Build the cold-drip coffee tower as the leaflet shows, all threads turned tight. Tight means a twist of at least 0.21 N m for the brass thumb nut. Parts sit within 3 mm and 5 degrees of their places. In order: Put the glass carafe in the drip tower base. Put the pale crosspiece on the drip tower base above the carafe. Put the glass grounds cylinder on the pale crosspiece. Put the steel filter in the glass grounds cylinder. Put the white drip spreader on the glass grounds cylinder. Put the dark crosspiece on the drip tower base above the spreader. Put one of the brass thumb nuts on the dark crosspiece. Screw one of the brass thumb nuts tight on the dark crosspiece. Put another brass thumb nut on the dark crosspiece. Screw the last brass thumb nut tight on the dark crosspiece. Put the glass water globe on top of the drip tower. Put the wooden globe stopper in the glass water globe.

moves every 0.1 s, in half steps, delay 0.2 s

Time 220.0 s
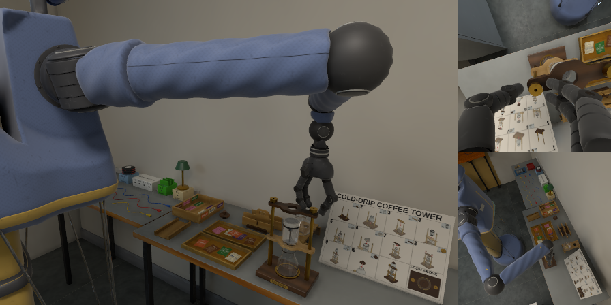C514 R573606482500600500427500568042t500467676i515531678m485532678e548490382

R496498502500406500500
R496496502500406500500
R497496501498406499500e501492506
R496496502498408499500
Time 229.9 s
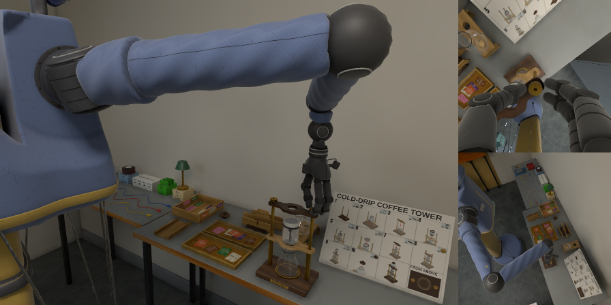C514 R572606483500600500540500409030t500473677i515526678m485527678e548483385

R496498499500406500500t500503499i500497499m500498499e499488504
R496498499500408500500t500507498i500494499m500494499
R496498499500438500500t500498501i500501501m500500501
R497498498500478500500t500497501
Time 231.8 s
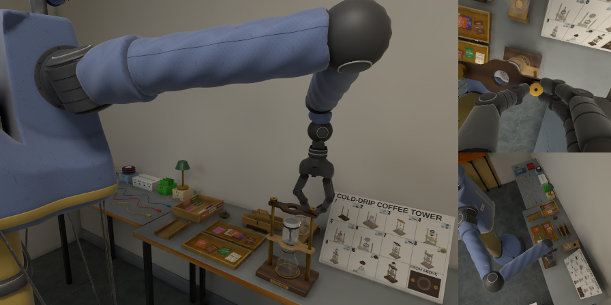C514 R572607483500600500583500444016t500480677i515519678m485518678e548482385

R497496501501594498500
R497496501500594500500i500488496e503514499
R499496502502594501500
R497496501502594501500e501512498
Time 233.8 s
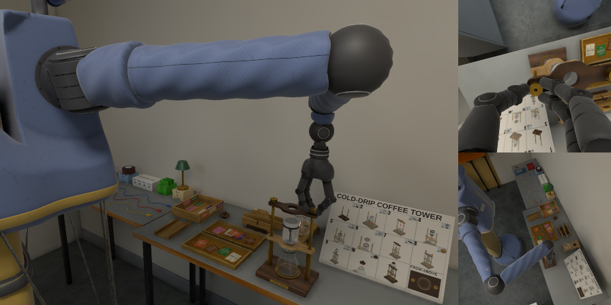C514 R573607482500600500453500588016t500480677i515519678m485517678e548492381

R493498500500592500500
R492496502500592500500
R493498503500594500500e502506501
R493498503502594501500
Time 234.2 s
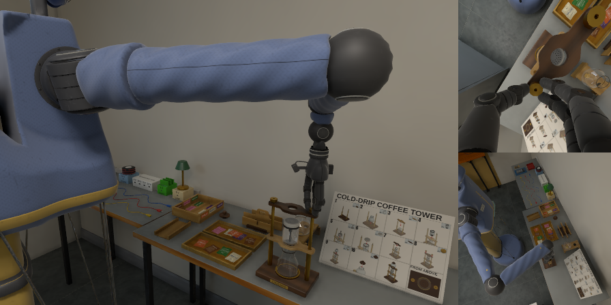C514 R573607482500600500522500598016t500480677i515519678m485517678e548494381

R493496503503594499500
R493496503500594500500t500513495i500491497m500492497e501510498
R495498504500592500500t500505498i500496499m500497499
R494498505500592500500t500499500i500501500m500501500e502506501
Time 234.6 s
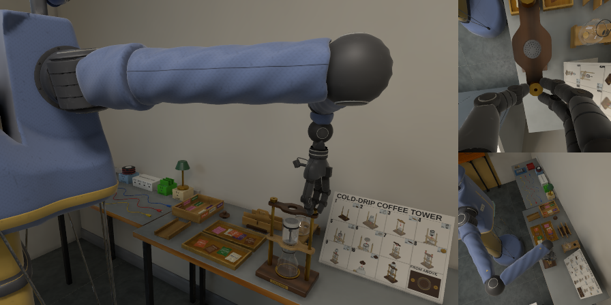C514 R572607482500600500582500558016t500480677i515519678m485518678e548495381

R495498504502568501500t500498500i500502500m500502500e500504500
R495498504500530500500t500497500i500503500m500503500
Rt500497500i500504500m500503500
Rt500490499i500512499m500512499
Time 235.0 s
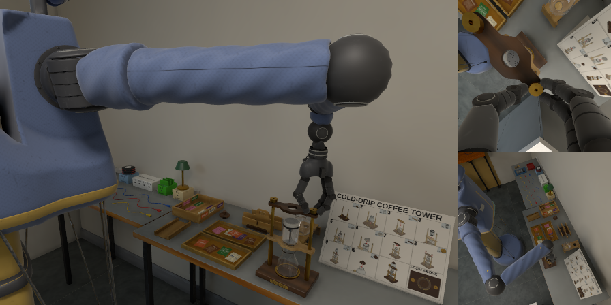C514 R572607482500600500599500513023t500475677i515521679m485520678e548496382

Rt500489499i500510499m500513499
R497496501501496498500t500493499i500507500m500508500
R497496498500464500500t500499500
R497494498500428500500
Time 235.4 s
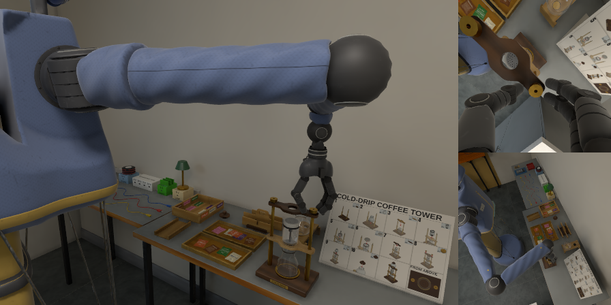C514 R572607483501600500599499514044t500465676i515531678m485532677e548496382

R497494501500412500500e499496497
R497494501500408500500t500501500
R498494499498406499500e500492500
R498494499498408499500
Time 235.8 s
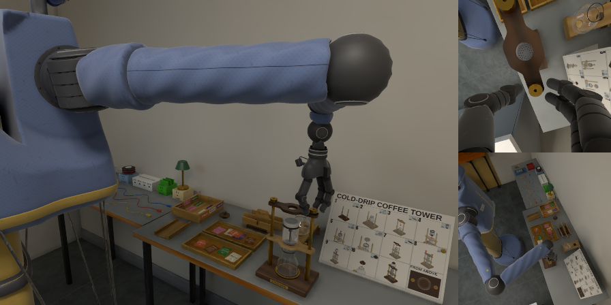C514 R572607483500600500572500569043t500467677i515532678m485532678e548495381

R498494499500408500500
R498496499500408500500e499494497
R498496499498410499500
R499496502498408499500
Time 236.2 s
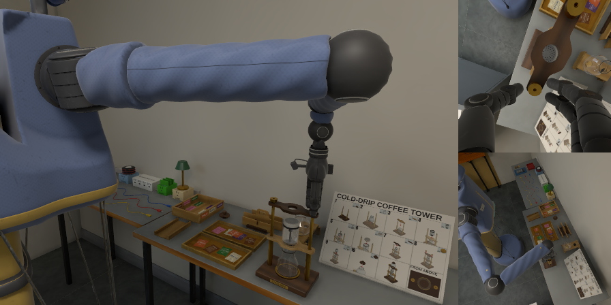C514 R572606482500600501510499600043t500467676i515532678m485532678e548493381

R499496502498408499500e501496503
R499496502500408500500
R497496501500408500500e500496500
R497496501498410499500
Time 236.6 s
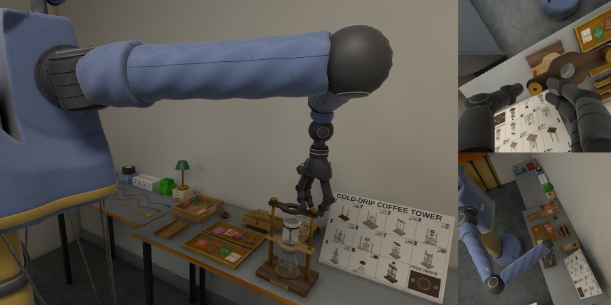C514 R573606482500600500442500581043t500467676i515532678m485532678e548492382

R496496502498410499500e501492506
R496496502500408500500
R496496502500408500500
R499496502499408497500e501492506
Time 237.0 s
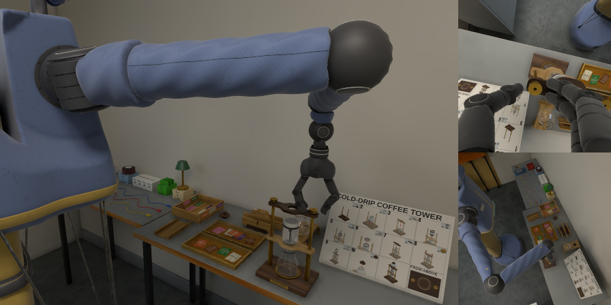C514 R573606483500600500403500525043t500467676i515532678m485532678e548490382

R499496502499408497500t500501500i500498500m500499500
R496496502500408500500t500505500i500494500m500495500
R494498501500410500500e500492507
R494498501498408499500t500505500i500494500m500495500
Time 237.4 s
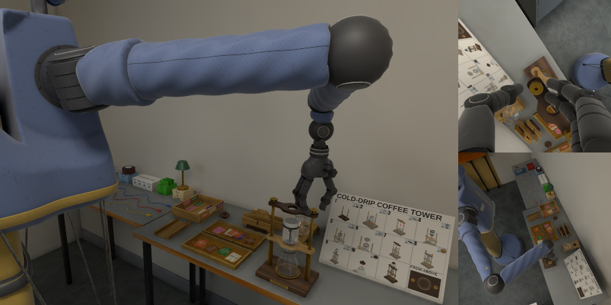C514 R573606483500600500410500456039t500468676i515530678m485531678e548488383

R494498501498408499500t500505500i500496500m500495500
R494500501500408500500t500503499i500497499m500498499
R496500499500408500500t500502500i500499500m500498500e501494503
R496498499498406499500t500504499i500496499m500497499
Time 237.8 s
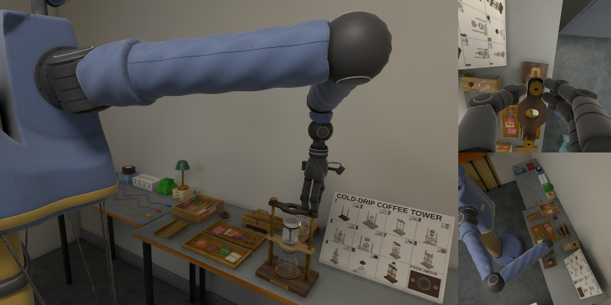C514 R573607483500600500461500408028t500474676i515524678m485525678e548487384

R494496501500430500500t500500501i500499500m500499500
R496498499500470500500t500504499i500496499m500497499
Rt500499501i500501501m500500501
hold
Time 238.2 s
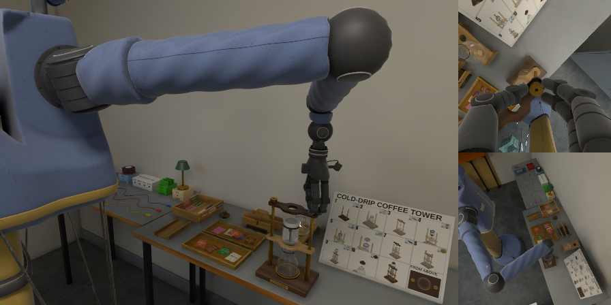C514 R572607483500600500510500401024t500476676i515522678m485523677e548485385

Rt500498501
R494496501i500501500
Rt500501500i500498500m500499500
R494496501t500506500i500494500m500495500
Rm500495500
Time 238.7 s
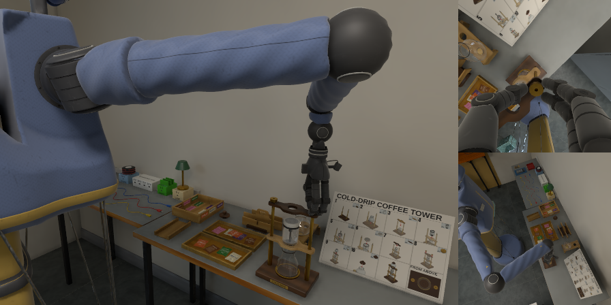C514 R572607483500600500510500400025t500476677i515523678m485523678e548485385

Rt500505500i500499499m500495500
Rt500501500i500497499m500499500
Rt500513495i500488496m500491497
Rt500522489i500480492m500483493
Ri500480493
Rt500521491
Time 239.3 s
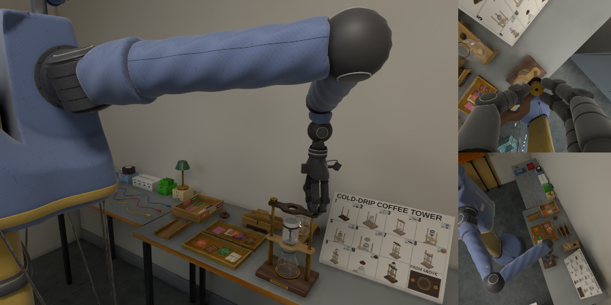C514 R572607483500600500510500400015t500481677i515520679m485518678e548485385

hold
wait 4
R497496501500540500500e501502503
R500496500503582499500
R500496500503596499500t500522490i500480492m500485494
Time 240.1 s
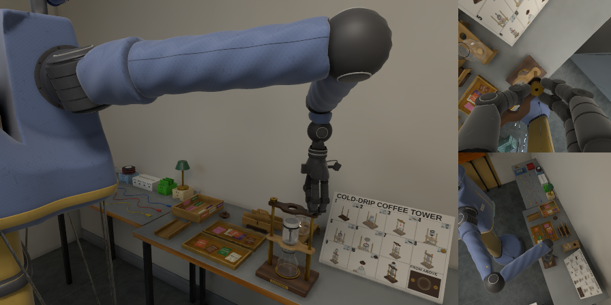C514 R572607483500600500498500400015t500482676i515520679m485518678e548485385

R498496499502592501500i500479492m500484494e501512498
R498496499500592500500t500524489
R498496499500592500500t500526487i500477491m500482493
R498496496502594501500t500529485i500475489m500480491e499510494
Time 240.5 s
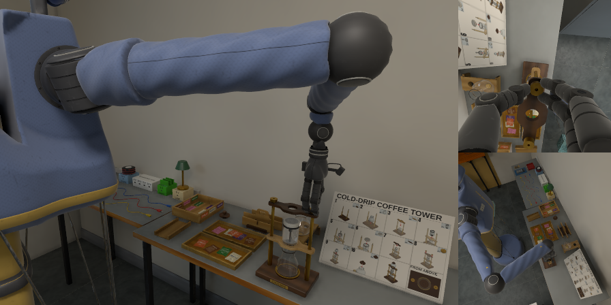C514 R573607483500600500432500426014t500481676i515519678m485517677e549487384

R498496496502592501500
R495496497500592500500
R495496497500594500500i500475490e500510493
R495496497501594498500
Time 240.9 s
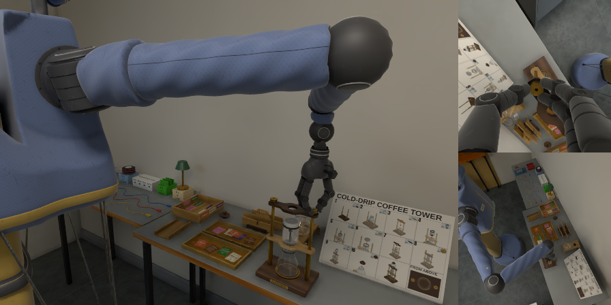C514 R573607483500600500401500488014t500481676i515519678m485517677e548490383

R494496498501592498500
R494496498502592501500e499510494
R494496498502588501500
R494496498500576500500
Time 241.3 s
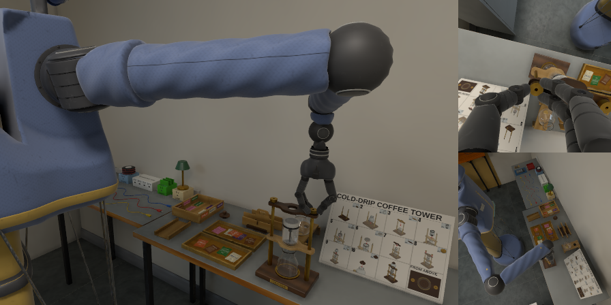C514 R573607482500600500417500556014t500481676i515519678m485517677e548491382

R494496501500564500500
R494496501501562498500e499502497
R494496501501562498500e499482502
R494496501500562500500
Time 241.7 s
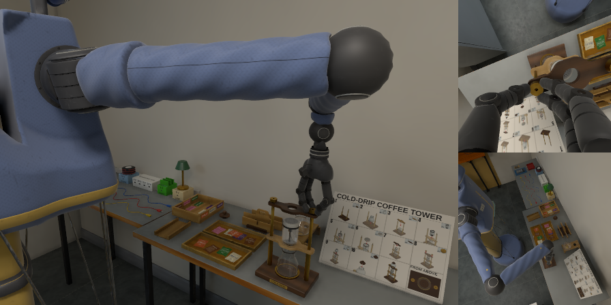C514 R573607482500600500458500591014t500481676i515519678m485517677e548492381

R494496501500562500500t500528486i500477491m500482493e500496500
R494496501501562498500
R494496501501552498500t500529485i500476490m500481492
R496496502500528500500
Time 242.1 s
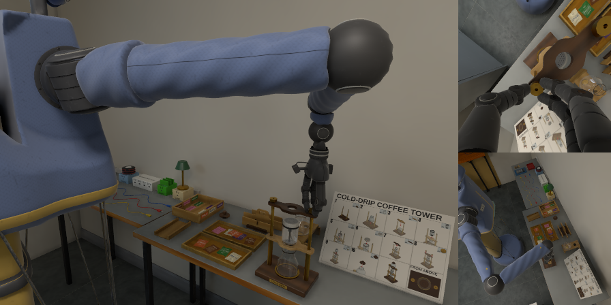C514 R572607481500600500504500600014t500481676i515519678m485517677e548490382

R496496502500508500500m500480491
hold
hold
R497496501501516498500
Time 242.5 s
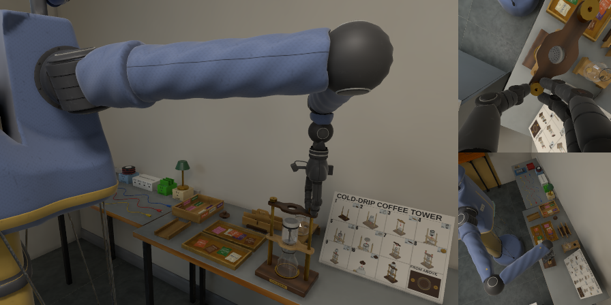C514 R572607482500600500516500599014t500481676i515519678m485517677e548491381

R496496502500532500500
R494496501500538500500
R494496501500538500500
R496496499500538500500e500500500
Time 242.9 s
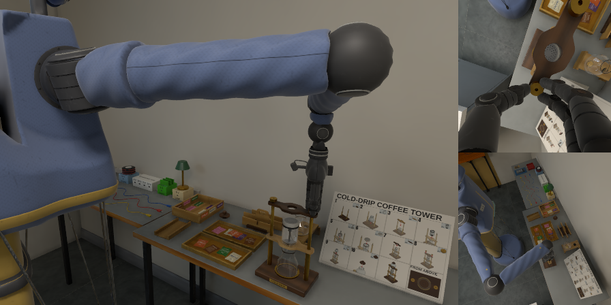C514 R572607482500600500535500594014t500481676i515519678m485517677e548492381

R496496502500540500500
R496496502500540500500
R497496501500538500500
R497496501499528497500
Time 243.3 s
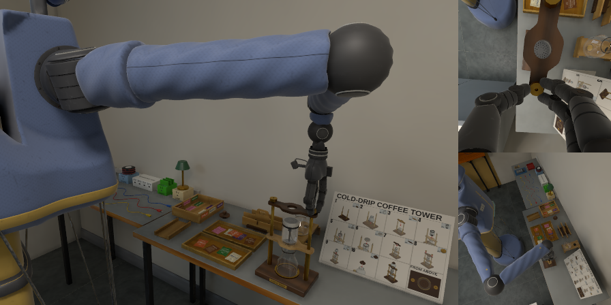C514 R571607482499600501560500580014t500481676i515519678m485517677e548492381

R497496501499520497500
R497496501500496500500
hold
hold
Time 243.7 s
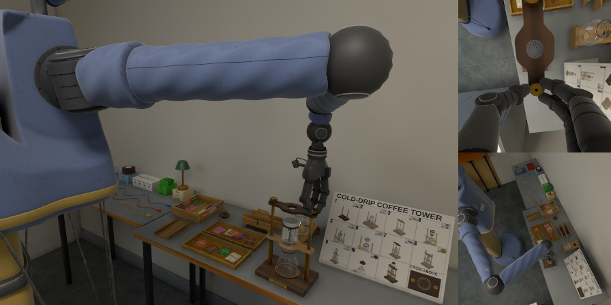C514 R571607482500600500568500574014t500481676i515518678m485518677e548493381

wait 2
Rt500521490i500483494m500485494
Rt500506498i500495499m500495499
Rt500499500i500501500m500501500
Rt500498500i500502500m500502500
Rt500497500i500503500m500503500
Rt500496500i500504500m500504500
Rt500490500i500510500m500511500
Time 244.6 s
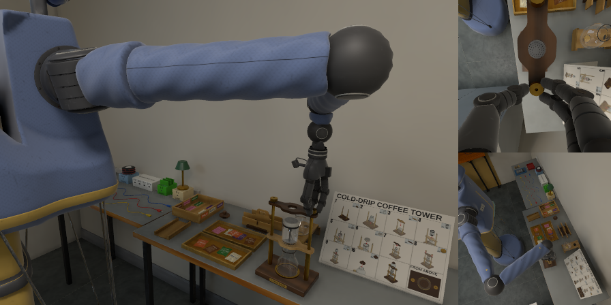C514 R571607482500600501567500575020t500478677i515521679m485520678e548493381

Rt500492500i500511499
Ri500506499m500506500
Ri500501500m500501500
hold
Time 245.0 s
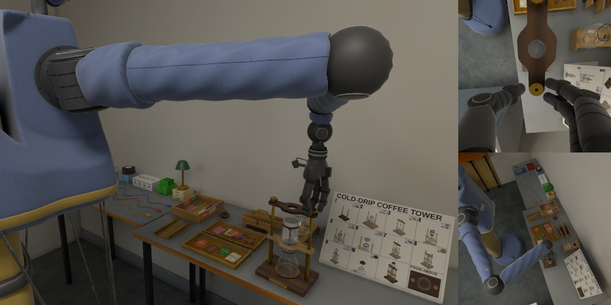C514 R571607482500600500567500574038t500469677i515531678m485530678e548493381

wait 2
R496480499e499484502
R497464501500496500500t500496500i500503500m500504500e497468501
R498452506503480492500t500488500i500512500m500512500e495472494
R499452509501460484500t500480500i500520500m500520500e493480486
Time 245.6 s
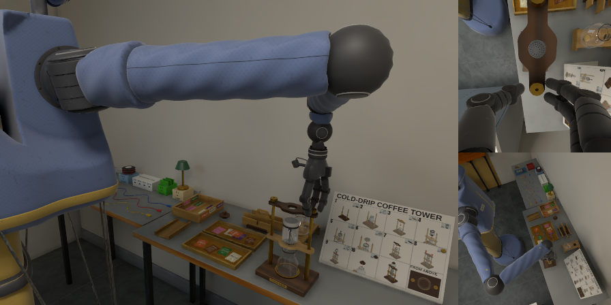C514 R571605482500600501566500575038t500469677i515530678m485530678e548489381

R498464511501442477500t500475500i500525500m500525500e493490486
R500478514498428472500t500476500i500525500m500525500e494494484
R501488520494422469500e497498491
R502494526491424470500i500509499e499502497
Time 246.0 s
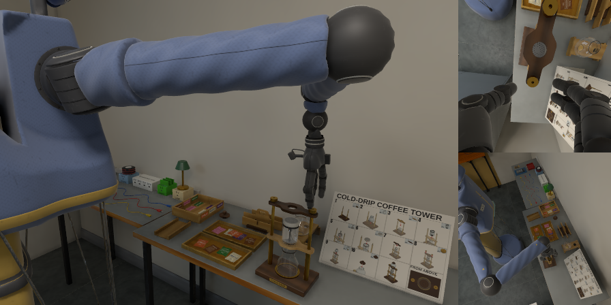C514 R572597484513599504536492593083t500446677i515552679m485552679e546485378

R501498530487424469500e503500507
R501502537483424472500e506498519
R503508546479424474500e510498531
R503514553476424474500e513502541
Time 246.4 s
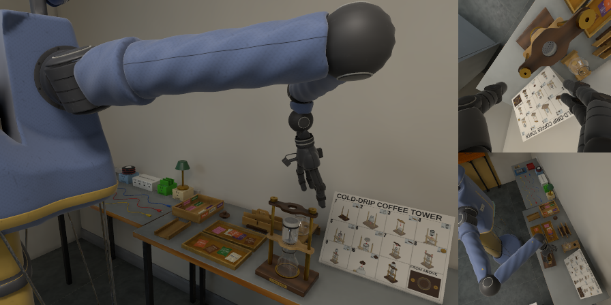C514 R574596490531595509475498597107t500435677i515564678m485564678e547484381

R504516561474424478500e516500552
R505520567472426481500e516496562
R506526572469424481500e516500572
R505528574467426480500e515500581
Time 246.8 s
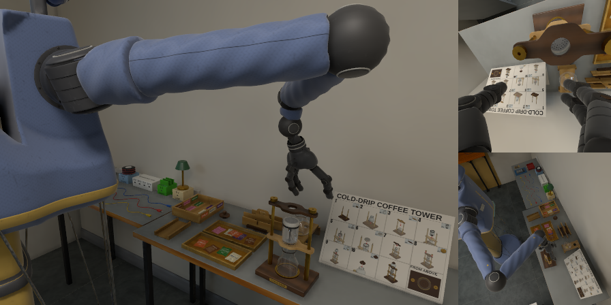C514 R576600502540591513428523565107t500434677i515565678m485564678e551482394

R504532573465428481500e513496591
R499538572461426483500e510498599
R499540569459428482500e506498608
R498542567456430482500e505520603
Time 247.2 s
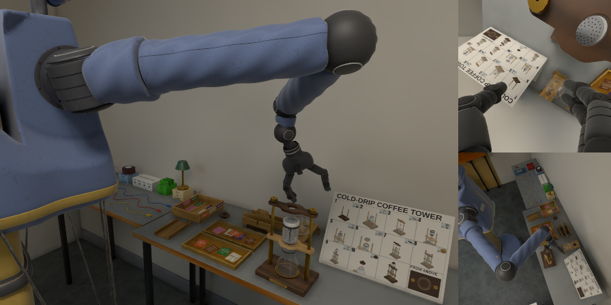C514 R578608519545588513411544508108t500434677i515565678m485565678e553481416

R497544565454430483500e507564585
R494550562452430485500e504566587
R494552559450432485500e492530608
R493550560450434485500e487532612
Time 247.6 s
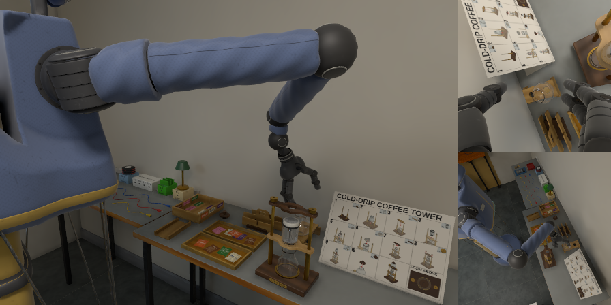C514 R578618533549587508430545445108t500434677i515565678m485565678e554489438

R490544556453440487500e487546597
R490542546458450491500e484540588
R492530533467462492500
R494522523475472495500
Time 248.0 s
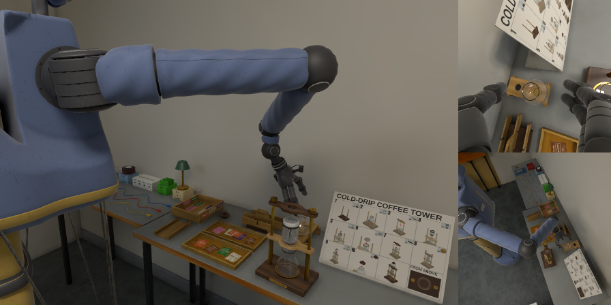C514 R578630546554584502470521407108t500434677i515565678m485565678e551495461

R494514515482480498500
R495510511489486498500
R497504508494492498500
R497502505494494498500
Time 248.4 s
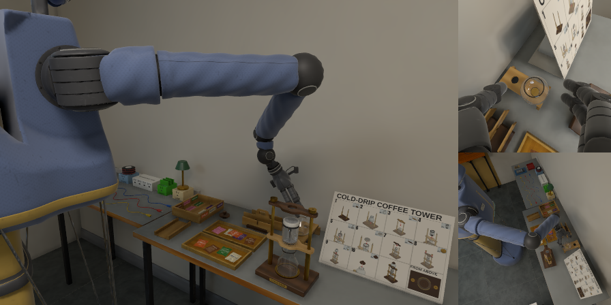C514 R577635551557582498490504401108t500434677i515565678m485565678e548497470

R495500504496496499500
R496500502497498501500
R497498501498498499500
hold
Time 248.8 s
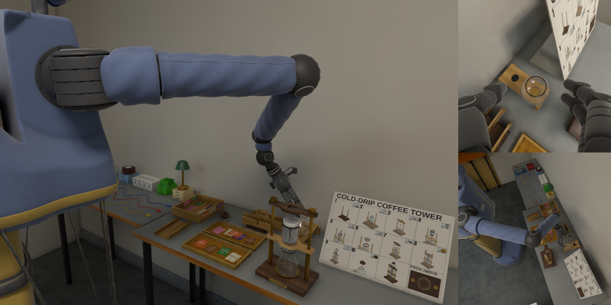C514 R577636552558582497494501400108t500434677i515565678m485565678e547497473

hold
hold
R497496501
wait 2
R499510497e504528491
R505524493e511550481
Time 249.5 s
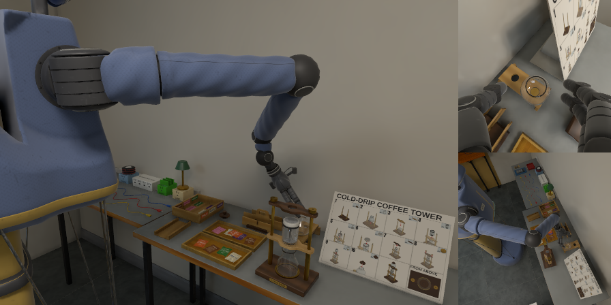C514 R577636552558581497495500400108t500434677i515565678m485565678e547497473

R506532495e507550486
R506534499e503534499
R502538501
R502536501
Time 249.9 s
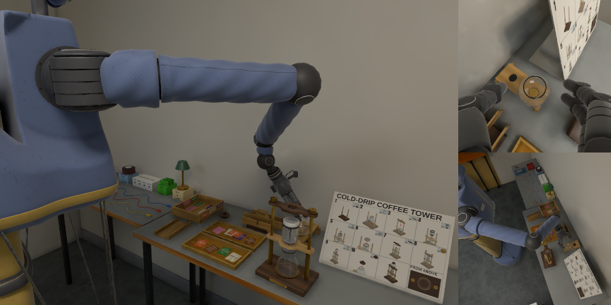C514 R579644551558582497495500400108t500434677i515565678m485565678e548506471

R503538499
R504538498
R503536499e500544493
R503534499e501554484
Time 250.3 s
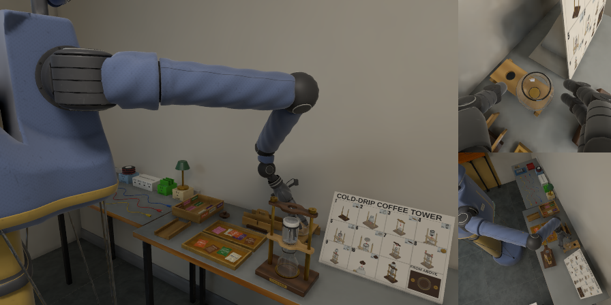C514 R580652551558581497495500400108t500434677i515565678m485565678e547512473

R502526497e500540490
R501514498e499524494
R497506501e499514497
R496504499e499508502
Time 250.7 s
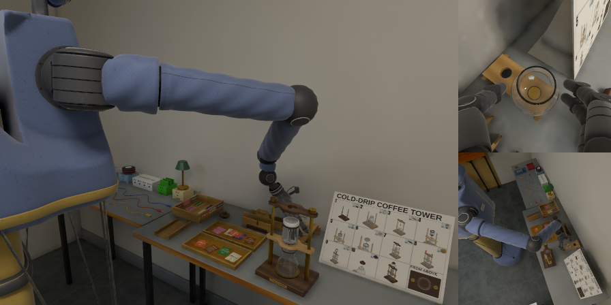C514 R582659551558582497495500400108t500434677i515565678m485565678e547520470

hold
hold
Rt500506500i500495500m500496500
Rt500507500
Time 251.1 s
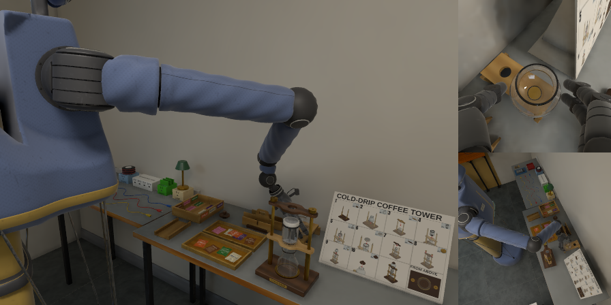C514 R581660551558581497495500400108t500434677i515565678m485565678e547520471

Rt500505500i500495500m500495500
Ri500495500m500495500
Ri500495500m500495500
Ri500495500m500495500
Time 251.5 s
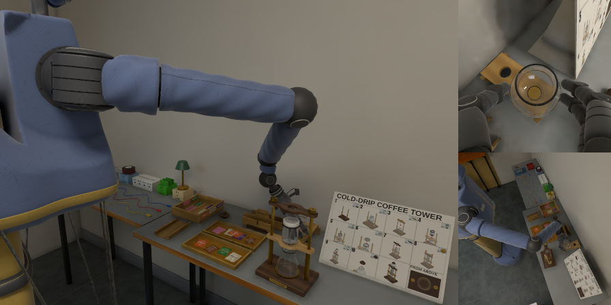C514 R581660551558581497495500400096t500440677i515559678m485560678e547520471

Rt500502499i500495500m500495500
Rt500503499i500495500m500495500
Rt500503500i500495500m500495500
Rt500504500i500500501m500495500
